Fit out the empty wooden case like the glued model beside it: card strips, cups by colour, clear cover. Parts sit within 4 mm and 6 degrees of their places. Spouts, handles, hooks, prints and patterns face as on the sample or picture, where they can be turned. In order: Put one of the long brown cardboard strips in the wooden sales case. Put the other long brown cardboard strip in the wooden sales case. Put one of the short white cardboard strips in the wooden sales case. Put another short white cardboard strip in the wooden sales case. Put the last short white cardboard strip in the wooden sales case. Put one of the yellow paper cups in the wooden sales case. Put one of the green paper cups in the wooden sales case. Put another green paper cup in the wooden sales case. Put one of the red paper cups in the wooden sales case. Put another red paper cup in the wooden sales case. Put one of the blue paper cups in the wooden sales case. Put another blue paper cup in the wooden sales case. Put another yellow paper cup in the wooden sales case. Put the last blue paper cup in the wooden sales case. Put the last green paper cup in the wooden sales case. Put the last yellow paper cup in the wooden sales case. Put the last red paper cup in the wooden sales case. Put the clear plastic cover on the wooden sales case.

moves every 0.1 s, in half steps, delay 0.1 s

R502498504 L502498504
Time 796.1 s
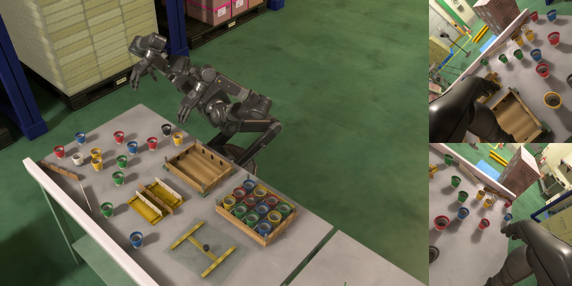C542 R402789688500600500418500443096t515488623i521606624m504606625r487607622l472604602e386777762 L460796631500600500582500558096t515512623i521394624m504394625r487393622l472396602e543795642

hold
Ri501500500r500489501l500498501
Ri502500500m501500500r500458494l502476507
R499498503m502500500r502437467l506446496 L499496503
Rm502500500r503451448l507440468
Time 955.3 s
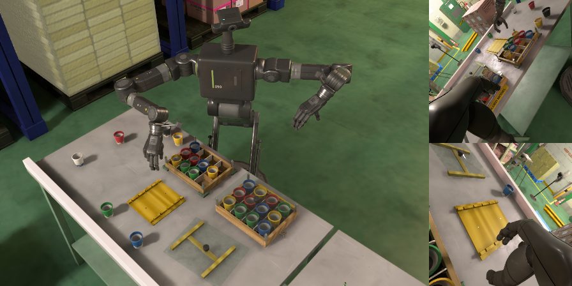C542 R421828586499600500474500403058t515510624i524583625m507583625r490540566l479539560e380787672 L590788603500600500594500534096t515512623i521394624m504394625r487393622l472396602e640772673

R373500506500522500500
R375500505500522500500e481488541
R373502506500522500500
R375502503500522500500
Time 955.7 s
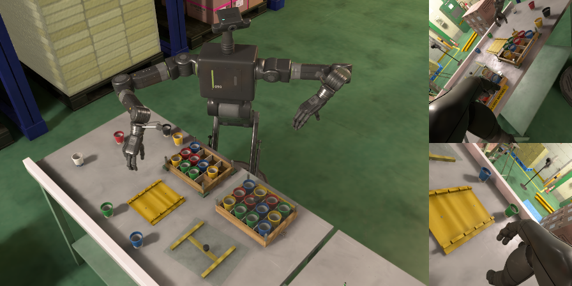C542 R398828587499600500461500408058t515510624i524583625m507583625r490540566l479539560e375786682 L590788603500600500594500534096t515512623i521394624m504394625r487393622l472396602e640772673

R375502505500522500500
R377502504500522500500
R375502505500522500500
R375502505498522501500
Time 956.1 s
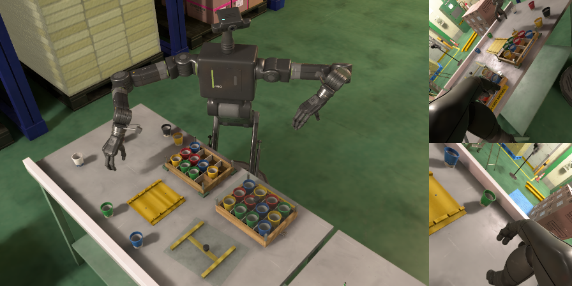C542 R374829588500600501448500414058t515510624i524583625m507583625r490540566l479539560e373785686 L590788603500600500594500534096t515512623i521394624m504394625r487393622l472396602e640772673

R375502505498522501500e499494498
R375502505498522501500
R375500503500522500500
R377502504500522500500
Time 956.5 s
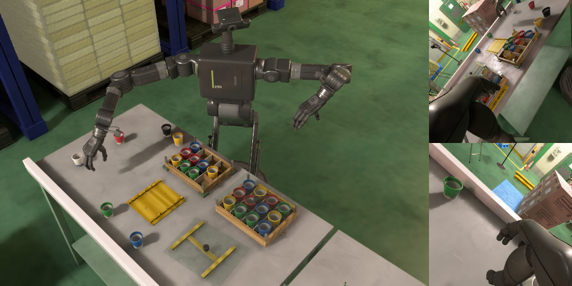C542 R351830589500600500437500422058t515510624i524583625m507583625r490540566l479539560e373784686 L589788603500600500594500534096t515512623i521394624m504394625r487393622l472396602e640772672

R379504504498522501500
R383504504498520501500
R403506504499516503500
R429504503501512502500
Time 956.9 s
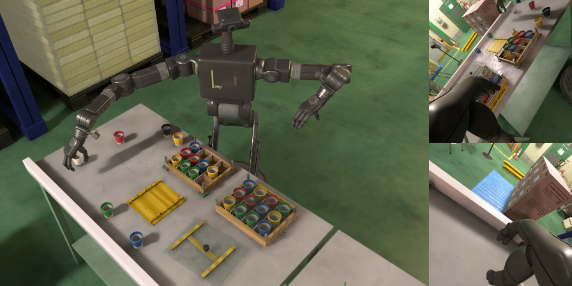C542 R331830589501600500428501431058t515510624i524583625m507583625r490540566l479539560e376785679 L589788603501600500594500534096t515512623i521394624m504394625r487393622l472396602e640772672

R463502501501508502500
hold
hold
R500498500
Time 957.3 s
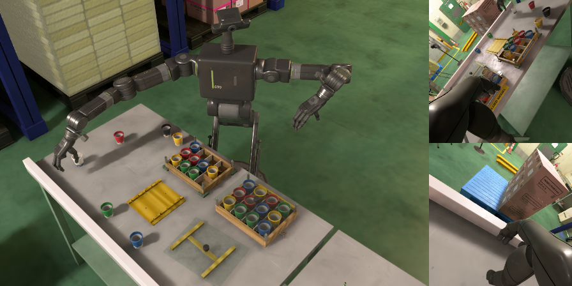C542 R319831590501600500423501436058t515510624i524583625m507583625r490540566l479539560e380784671 L589788603501600500594500534096t515512623i521394624m504394625r487393622l472396602e640772672

hold
hold
hold
R501498502
B501501501
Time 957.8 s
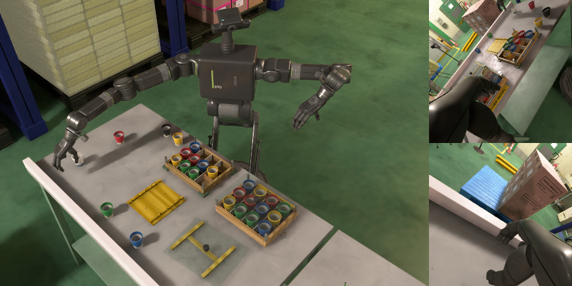C542 R319831589500600500423500436058t515510624i524583625m507583625r490540566l479539560e380784671 L589788603501600500594500534096t515512623i521394624m504394625r487393622l472396602e640772672

B506507510
B515519525
B525532541
B530539550
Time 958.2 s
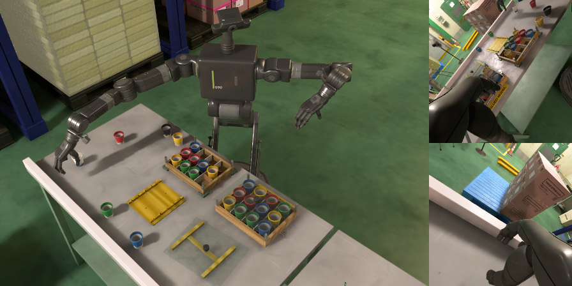C542 R324832583501600500425500434058t515510624i524583625m507583625r490540566l479539560e383784665 L593787604501600499593499537096t515512623i521394624m504394625r487393622l472396602e644772673

B530539550
B524531540
B513517522
B508509513
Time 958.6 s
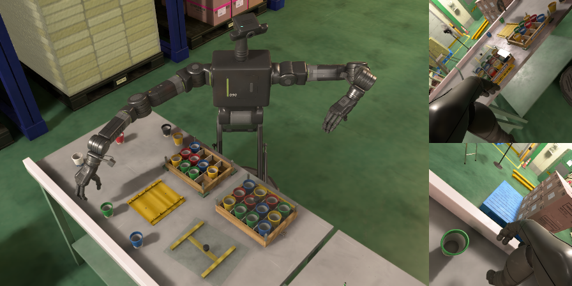C542 R358831543499600501434500425058t515510624i524583625m507583625r490540566l479539560e403784635 L623790600500600501587500549096t515512623i521394624m504394625r487393622l472396602e660772678

B512510518
B524521534
B534530548
B538534551
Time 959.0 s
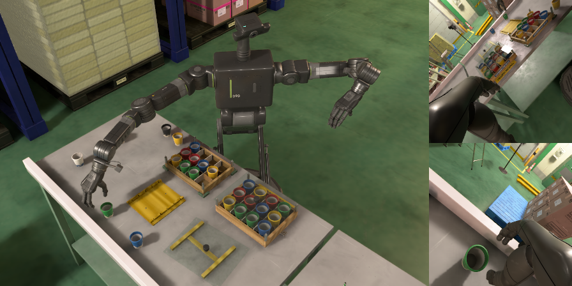C542 R368832532501600499439500421058t515510624i524583625m507583625r490540566l479539560e412784622 L629786605502600499584499554096t515512623i521394624m504394625r487393622l472396602e666772681

B535531546
B525522532
B510509515
hold
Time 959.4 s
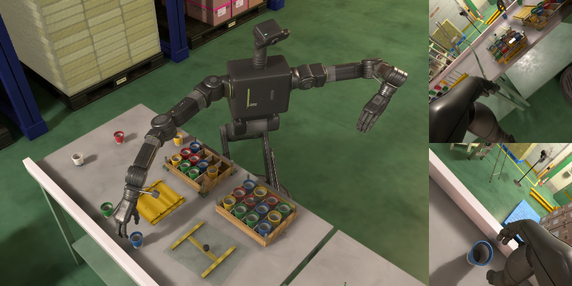C542 R408832495499600501450501414058t515510624i524583625m507583625r490540566l479539560e435784595 L657790601500600501577500564096t515512623i521394624m504394625r487393622l472396602e679772686

hold
hold
hold
hold
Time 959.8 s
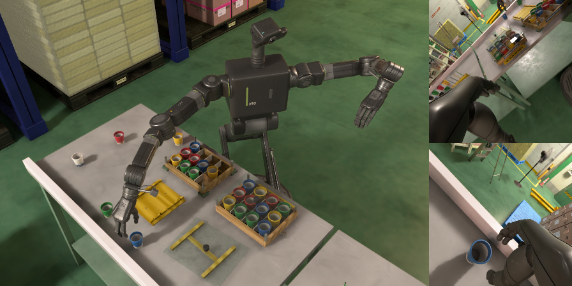C542 R405831498501600500450500414058t515510624i524583625m507583625r490540566l479539560e434784595 L654787605501600499577500564096t515512623i521394624m504394625r487393622l472396602e679772686

hold
hold
hold
hold
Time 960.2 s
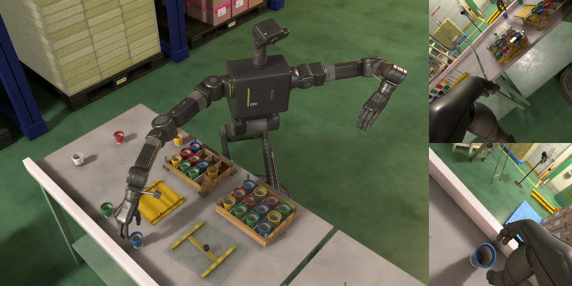C542 R407831496500600501450500413058t515510624i524583625m507583625r490540566l479539560e435784594 L656788603500600500576500565096t515512623i521394624m504394625r487393622l472396602e679772686

hold
R502500499
R510512493500498500500
R518526487500496500500
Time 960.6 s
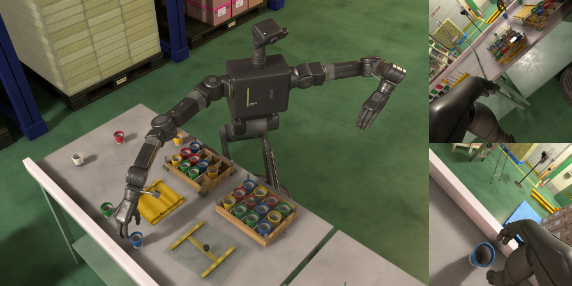C542 R406832497500600500450500414058t515510624i524583625m507583625r490540566l479539560e435784594 L655788604501600500576500565096t515512623i521394624m504394625r487393622l472396602e679772686

R518538487
R510540493t500503500i500497500m500497500
R502534499t500506500i500495500m500495500
R501524502i500495500m500495500
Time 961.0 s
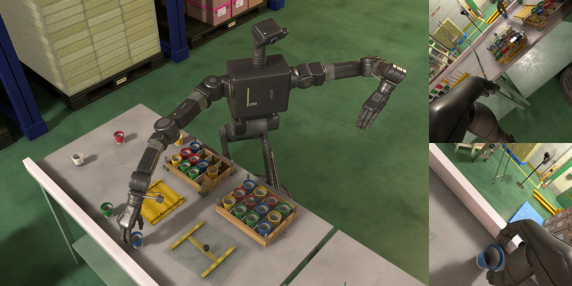C542 R409838494500600501451501413056t515511624i524582625m507582625r490540566l479539560e438787592 L655788604501600500576500565096t515512623i521394624m504394625r487393622l472396602e679772686

R500512500498500501500t500505500i500495500m500495500
Rt500504500i500495500m500495500
Rt500499500m500495500
R499496503t500501500i499500500m500499500
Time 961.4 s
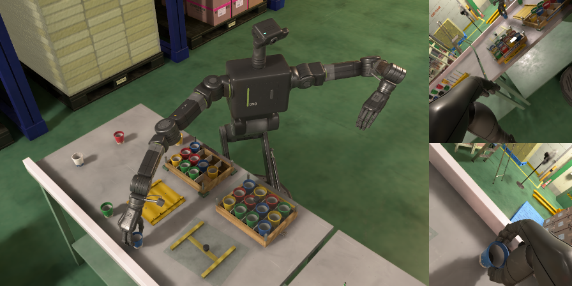C542 R409841494500600500451500413045t515516624i524576625m507576625r490540566l479539560e439788592 L655788604501600500576500565096t515512623i521394624m504394625r487393622l472396602e679772686

R502480505500494500500t500506499i499500500m500499499r500500498l500500498
R506464508500486500500r500500497
R519448522500474500500i500498500r500500497l501500497
R531444539500464500500i500497500m500497500r500500497
